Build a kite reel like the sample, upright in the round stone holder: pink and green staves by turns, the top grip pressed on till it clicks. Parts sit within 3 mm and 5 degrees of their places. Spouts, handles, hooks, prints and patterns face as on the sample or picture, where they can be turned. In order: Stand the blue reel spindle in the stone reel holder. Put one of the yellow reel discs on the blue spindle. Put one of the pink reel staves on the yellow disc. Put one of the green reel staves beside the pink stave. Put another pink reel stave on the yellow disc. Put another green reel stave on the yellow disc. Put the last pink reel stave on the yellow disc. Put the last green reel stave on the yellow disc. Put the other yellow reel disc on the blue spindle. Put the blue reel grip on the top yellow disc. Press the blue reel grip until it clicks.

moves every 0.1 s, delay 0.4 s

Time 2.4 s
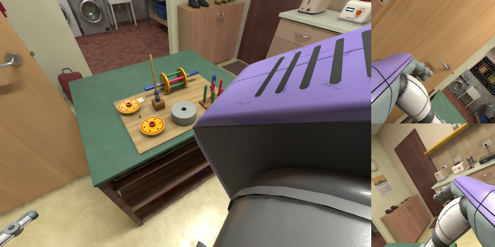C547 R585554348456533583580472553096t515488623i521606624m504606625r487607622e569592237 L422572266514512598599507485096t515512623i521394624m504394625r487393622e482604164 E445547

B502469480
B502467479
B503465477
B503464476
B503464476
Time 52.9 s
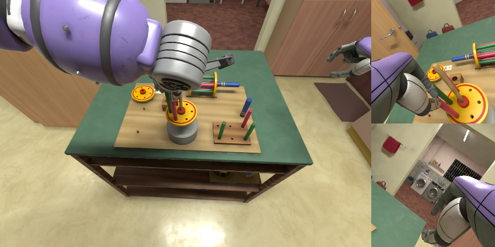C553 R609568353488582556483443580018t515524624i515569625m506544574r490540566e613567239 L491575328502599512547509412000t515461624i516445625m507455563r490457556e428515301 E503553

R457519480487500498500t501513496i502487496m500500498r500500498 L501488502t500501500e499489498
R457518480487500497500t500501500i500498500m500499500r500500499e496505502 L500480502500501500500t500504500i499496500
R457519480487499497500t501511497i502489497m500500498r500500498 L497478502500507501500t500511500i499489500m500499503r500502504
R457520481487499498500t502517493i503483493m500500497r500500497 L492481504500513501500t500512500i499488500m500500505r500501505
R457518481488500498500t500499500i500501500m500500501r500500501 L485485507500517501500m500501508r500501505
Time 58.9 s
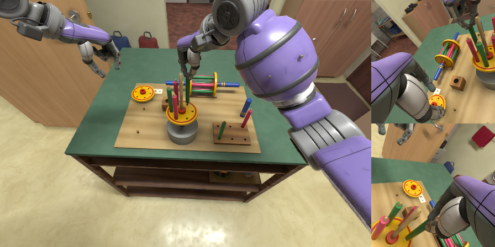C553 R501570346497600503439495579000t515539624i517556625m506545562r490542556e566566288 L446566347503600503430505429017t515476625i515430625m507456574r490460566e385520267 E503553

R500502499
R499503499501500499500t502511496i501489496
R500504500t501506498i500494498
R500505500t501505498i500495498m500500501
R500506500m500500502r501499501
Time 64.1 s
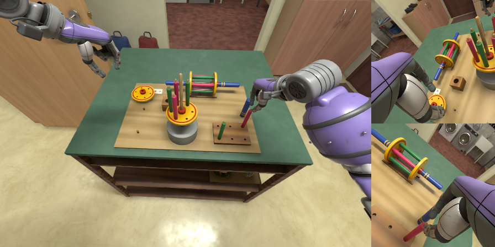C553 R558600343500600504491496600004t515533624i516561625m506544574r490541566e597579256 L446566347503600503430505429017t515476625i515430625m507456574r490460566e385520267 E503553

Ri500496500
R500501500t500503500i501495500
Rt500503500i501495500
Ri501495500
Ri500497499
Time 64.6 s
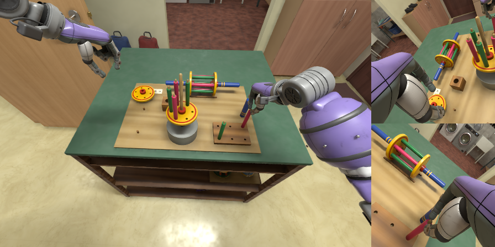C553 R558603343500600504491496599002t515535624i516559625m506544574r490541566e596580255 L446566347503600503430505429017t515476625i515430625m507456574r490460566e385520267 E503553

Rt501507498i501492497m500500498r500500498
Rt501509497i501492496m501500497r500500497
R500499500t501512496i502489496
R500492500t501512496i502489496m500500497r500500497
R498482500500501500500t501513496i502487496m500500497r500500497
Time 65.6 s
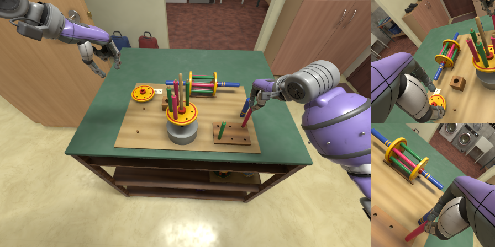C553 R557598343500600504492496600000t515538624i516554626m506544570r490541561e596579256 L446566347503600503430505429017t515476625i515430625m507456574r490460566e385520267 E503553

R457473496500507500500t502513495m500500497r500501498
R455473496500506500500
R455473496500506500500m500501497r500501498
R455474496499506500500e470476533
R455476496499506500500e489453536
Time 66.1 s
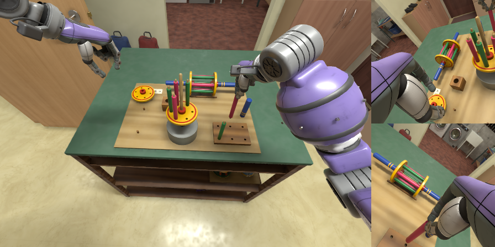C553 R538582341500600505504495600000t515538624i516554626m506544566r490542557e585578270 L446566347503600503430505429017t515476625i515430625m507456574r490460566e385520267 E503553

R459482496500506500500e496448532
R467492497500505500500e493458522
R479505498500503500500e496478511
R491512499500502501500e503490503
R499511500e505498500
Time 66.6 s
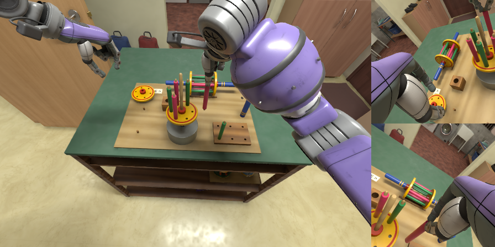C553 R513568338501600505515495599000t515538624i516554626m506545563r490543555e569565288 L446566347503600503430505429017t515476625i515430625m507456574r490460566e385520267 E503553

hold
R500500500
hold
hold
R500501500502500500500
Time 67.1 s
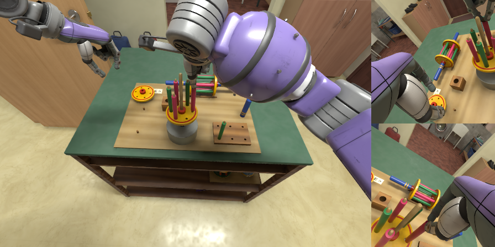C553 R506570337501600505520495598000t515538624i516554626m506545563r490543555e568553294 L446566346503600503430505429017t515476625i515430625m507456574r490460566e385519267 E503553

R499502500504500500500e504496500
R499502500e506493500
R500503500e504494500
R500505500e503499500
R500506500
hold
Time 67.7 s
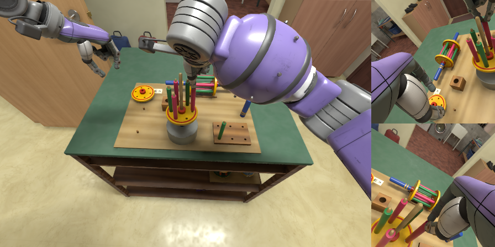C553 R505570338501600507520493598000t515538624i516554626m506545563r490543555e569552294 L446566346503600503430505429017t515476625i515430625m507456574r490460566e385520267 E503553

hold
hold
R504504500499500502500
R507507501498500505500
R509509501498500506500
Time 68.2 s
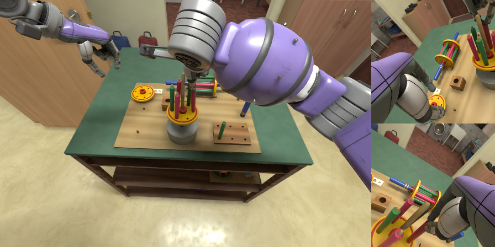C553 R505572338501600508520492598000t515538624i516554626m506545563r490543555e570551294 L446566346503600503430505429017t515476625i515430625m507456574r490460566e385520267 E503553

R507510500498499505500
R504511500
R501512500
hold
hold
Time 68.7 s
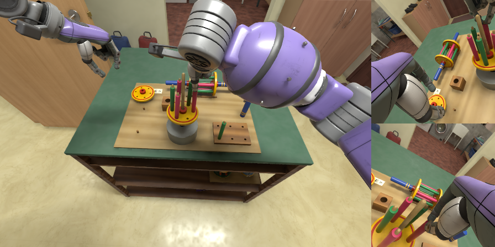C553 R508574338495600507520495598000t515538624i516554626m506545563r490543555e574554292 L446566346503600503430505429017t515476625i515430625m507456574r490460566e385520267 E503553

hold
R500509500498500499500t500507498i501493497
R500506500t500501500i500500501
R499502500t500499500i500501500
R498498500t500498500i500501500
R498489500t500498500i500501499
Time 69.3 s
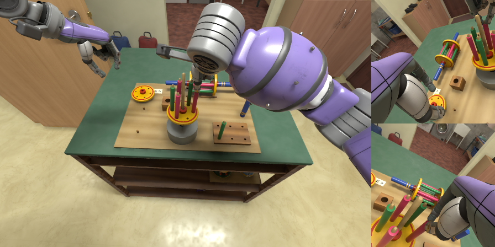C553 R509575338492599507520495598000t515538623i516554626m506545563r490543555e576555291 L446566347503600503430505429017t515476625i515430625m507456574r490460566e385520268 E503553

R499480499t500498500i499505500e500482506
R505481497500502500500t501498499i499510500e507476505
R513492494500503499500t500498500i499509499m500499505r500498505e514479500
R523511492499505498500m500499506r500499505e522491493
R530528489499506498500m500497506r500499505e526505486
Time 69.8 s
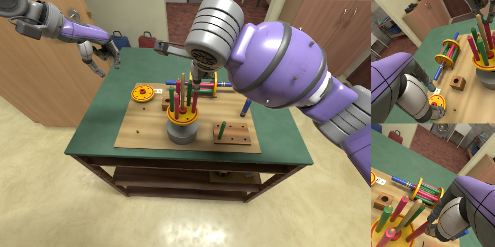C553 R508573338493600505520497598000t515534624i516553626m506545563r490543555e574553292 L446566346503600503430505429017t515476625i515430625m507456574r490460566e385520267 E503553

R533536488499506497500i500501500m500500506r500499506
R533538488500506497500m500500505
R531541489500507497500r500499504
R527543490499507497500m500500502r500500502
R517538493499505498500m500500502
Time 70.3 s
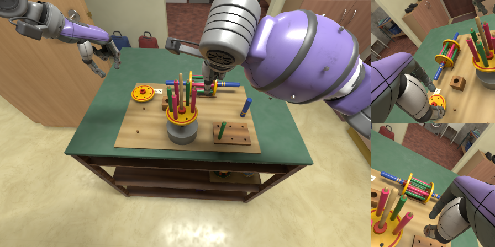C553 R517574334496600505527496596005t515532624i516561625m507544568r490542560e583547290 L446566346503600503430505429017t515476625i515430625m507456574r490460566e385520267 E503553

R507527497500503499500e503508493
R502516499
hold
hold
hold
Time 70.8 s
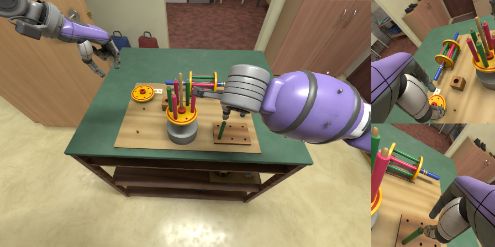C553 R532595329501600504537496593005t515532624i516562625m507543574r490540565e593557279 L446566346503600503430505429017t515476625i515430625m507456574r490460566e385520267 E503553

hold
R499505501
R498509501
R498509501
R499507500t500501500i500499500
R500505500t500504500i500496500
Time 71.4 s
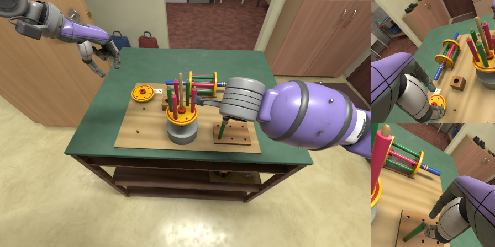C553 R533599329502600504538495592005t515532624i516562625m507543575r490540566e594558278 L446566346503600503430505429017t515476625i515430625m507456574r490460566e385520267 E503553

R500503500
Ri500496500
Rt500503500i500496500
Rt500503500i500496500
Ri500496500
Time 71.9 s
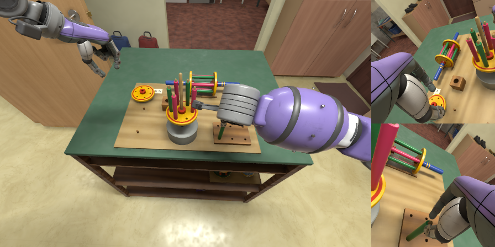C553 R532603329501600504538495592004t515533624i516561625m507543575r490540566e593560278 L446566346503600503430505429017t515476625i515430625m507456574r490460566e385520267 E503553

Rt500501499i500498499
Rt501506498i501493497m500500498r500500499
R500499500t501512496i502488495m500500497r500500497
R500492500500501499500t502514495i502487495
R499483500m500500497r500500497
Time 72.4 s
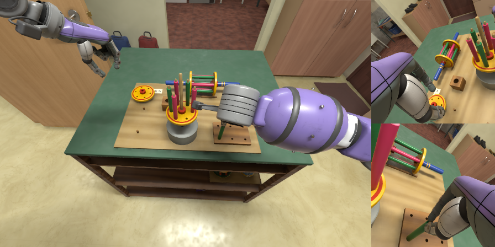C553 R532603329501600504538495592000t515537624i516556626m507543575r490540566e593560278 L446566346503600503430505429017t515476625i515430625m507456574r490460566e385520267 E503553

R494473499500503500500m500500497r500500497
R489464499500505500500t502512496m500500497e486485517
R481461499499506500500m500500497r500501497e480474525
R474460499499507500500e473464530
R469461499500507500500m500500497r500501497e469451531
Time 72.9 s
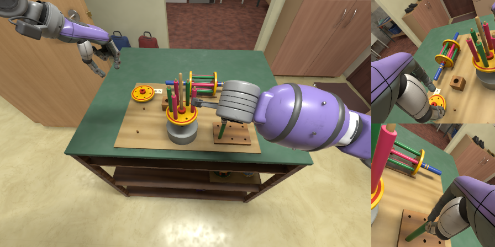C553 R532600329502600504539495592000t515538623i516554625m507543571r490540563e592559279 L446566346503600503430505429017t515476625i515430625m507456574r490460566e385520267 E503553

R466462500500507500500e466441528
R465465501500508500500m500500497r500501498e461443522
R463469502500507500500e459452515
R465481503499506500500m500501497r500501498e460468510
R471494504499505500500e467479506
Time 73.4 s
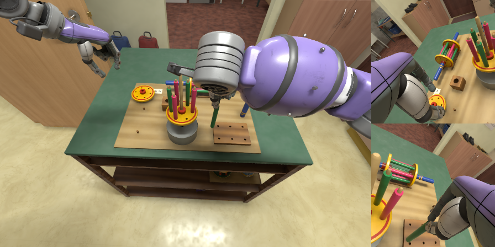C553 R520579328502600504549495587000t515538624i516554625m507544567r490542559e581543292 L446566347503600503430505429017t515476625i515430625m507456574r490460566e385520267 E503553

R484507503500503500500e482487502
R494512501e492492500
R499510500e498497500
hold
R500500500
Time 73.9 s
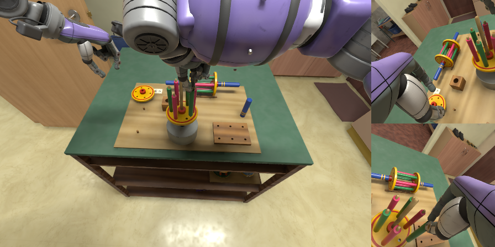C553 R502567329503600503560496580000t515538624i516554625m507545563r490543556e560520300 L446566346503600503430505429017t515476625i515430625m507456574r490460566e385520267 E503553

R500500500500501500500
hold
hold
R500501501
R499502502501500500500e500493499
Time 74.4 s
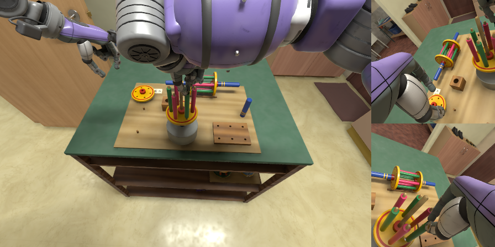C553 R501570330503600503561495579000t515538624i516554625m507545563r490543555e558518300 L446566346503600503430505429017t515476625i515430625m507456574r490460566e385520267 E503553

R499503502e498491499
R500503500e500492499
R500505500e499496500
R500505500e500494499
Re499496499
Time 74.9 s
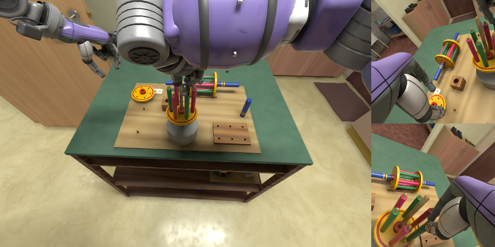C553 R500571330503600504561495579000t515538624i516554625m507545563r490543555e558518300 L446566347503600504430505429017t515476625i515430625m507456574r490460566e385520267 E503553

hold
R500502500
hold
R500501500
R502503497502500501500
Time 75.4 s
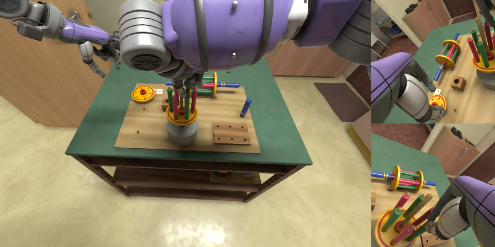C553 R500574331503600504561495579000t515538624i516554625m507545563r490543555e557515300 L446567347503600504430505429017t515476625i515430625m507456574r490460566e385520268 E503553

R503506494504500503500e506497499
R504508494504499503500e507496499
R504509495504499503500t503512496e504497499 Le501500500
R502509497e502498499
R501511499e499502500
R500511500e498505501
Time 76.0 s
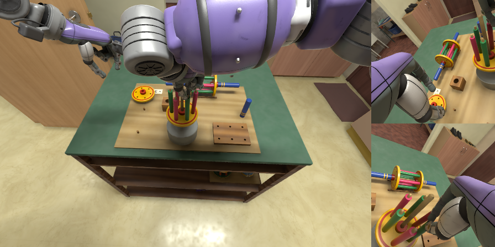C553 R501574329501600507562493579000t515538624i516554625m507545563r490543555e558514299 L446567347503600503430505429017t515476625i515430625m507456574r490460566e385520268 E503553

R500511500e498505501
Re499505501
hold
Rt501509497i501491497 L500502502t500503500i500497500
R500508501t500503499i500497499 L500505505500497498500
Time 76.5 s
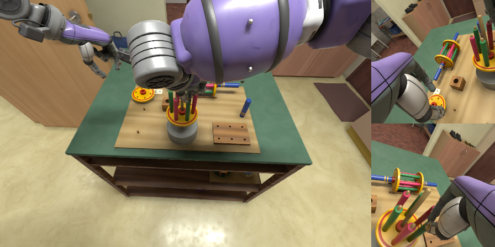C553 R502576329499599512561491579000t515538624i516554625m507545563r490543555e560513300 L446567347503600504430505429017t515476625i515430625m507456574r490460566e385520268 E503553

R500505501t500499500i500501500 L499509509499492496500
R500502501t500499500i500501500 L498514513499488494500
R499498501 L499518516500485493500t500501500
R499488501i500501500 L499519517500484493500
R502479502t500496500i499504500 L498518517500484492500
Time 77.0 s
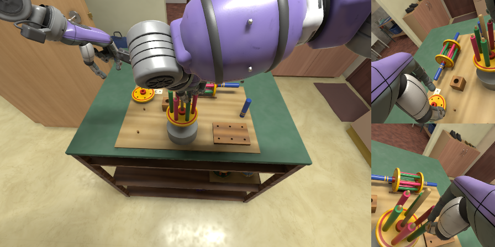C553 R502576329499599512561492579000t514538624i516554625m507545563r490543555e560513299 L446568348504600504431506428020t515478625i515428625m507456574r490460566e385520268 E503553

R512480505502500502500t501489500i499512500m500500502r500498504e514479492 L498518516500483492500e501503502
R524488507503500505500t501487501i499514501m500499507r501497506e528481489 L499519516500483492500e504506507
R538500510504500507500m500499505r500498508e543497487 L499519517500484492500
R547511513504500508500m500497505r500499506e556508483 L499519517499484492500
R549519513504499509500i500502500m500498504r500500505e558521480 L499519516499483493500
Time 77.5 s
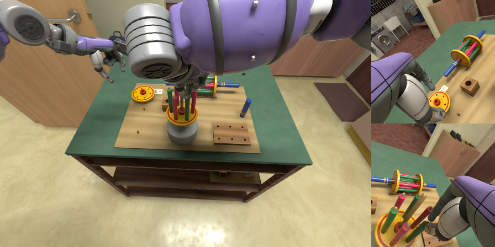C553 R502571329499599511561492579000t514536624i516556625m507545563r490543555e560510298 L445577356516599505454512412022t515479625i515427625m507456574r490460566e386523270 E503553

R550520513505499509500m499500505 L499519516500483493500
R550521512506500508500 L499519516500483492500
R549521513505500508500m500501502 L499519516500483492500
R549522513505500509500m500501501e542520463 L498520516500483492500
R549521513505500509500e536517462 L498519516500483492500
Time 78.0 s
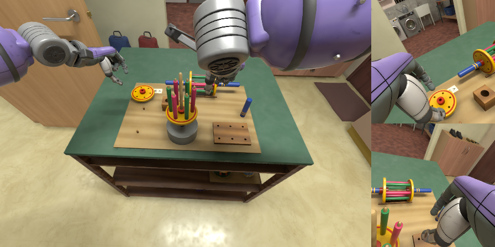C553 R521571334486597518561495579018t515523625i515570626m507542570r490540564e584509290 L445586364528595511486515402022t515479625i515427625m507456574r490460566e389526273 E503553

R550521513505500509500e532517461 L499520517500483492500
R549522512505499508500e526518463 L499521516499483492500
R549520513506499508500e521514466 L499518516500483492500
R548520512505500509500e515511472 L499520515500483492500
R538516510504500507500 L500521514499484492500
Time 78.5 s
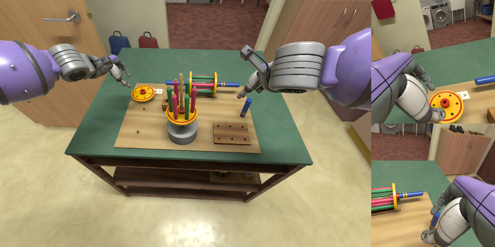C553 R548583342470592527562497579019t515523625i515571626m506543574r490540566e609521272 L445596374537590521519514403022t515479625i515427625m507456574r490460566e393535279 E503553

R528510508504500505500 L501520515500483492500
R513506504 L502522512500483493500
R504502501 L502521510500484493500
R500500500 L503519507500488495500
L503516505500492497500
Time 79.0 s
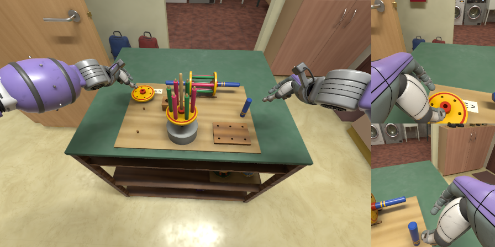C553 R572593349457584534561500579019t515523625i515571626m506544574r490540566e619528255 L445607383543585532550507414022t515479625i515427625m507456574r490460566e401546284 E503553

L502509503500496498500
hold
hold
hold
L503507502e505500504
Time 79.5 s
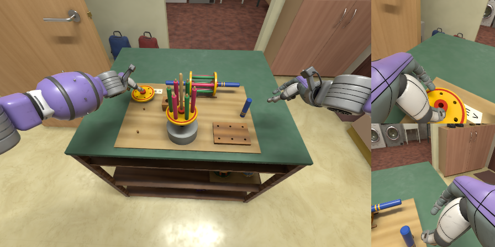C553 R576594350455582535561500579019t515523625i515571626m506544574r490540566e620529254 L446618388542580542570501429022t515479625i515427625m507456574r490460566e410556287 E503553

L505515504t500496500i500502500
L505516504t500494500i500504500
L503514503
L501507502t500495500i500504500
Lt500495500i500504500
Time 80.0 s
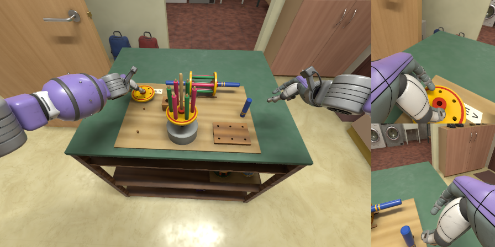C553 R576594350455582535561500579019t515523625i515571626m506544574r490540566e620529254 L447620389543580543571500429022t515479625i515427625m507456574r490460566e411556288 E503553

L500500500t500495500i500504500
Lt500499500i500501500
Lt500494498i500506499m500500499r500500499
Lt500489496i501511497m500500497r500500497
L500499500500501500500t501486496i502514496
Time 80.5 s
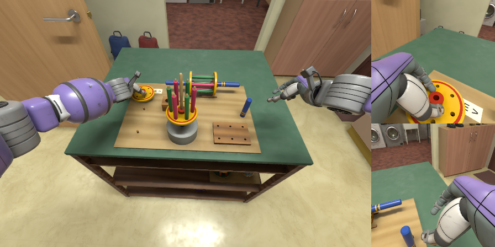C553 R576594350455582535561500579019t515523625i515571626m506544574r490540566e620529254 L448625390542580543571500429013t515472625i515432625m507456574r490460566e415559289 E503553

L500491500m500500497r500500497
L501480499500502500500t501486496i502514496m500500497r500500497
L505468495500506500500m500500497
L510459489500510500500m500500497r500500497e477475495
L515456484500512500500e476472494
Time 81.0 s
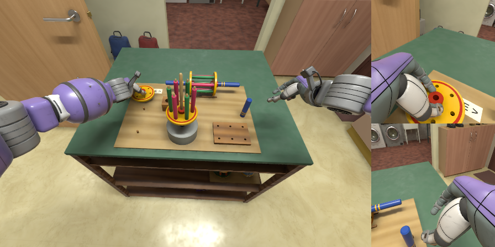C553 R576594350455582535561500579019t515523625i515571626m506544574r490540566e620529254 L448625390543580542570500429011t515471624i515433625m507456572r490460563e415559289 E503553

L518456480499513500500m500500497r500499497
L520457478499514500500
L521458478500514500500m500500497r500499498
L522458477500514500500
L522458477500514499500m500499498r500499499e489476495
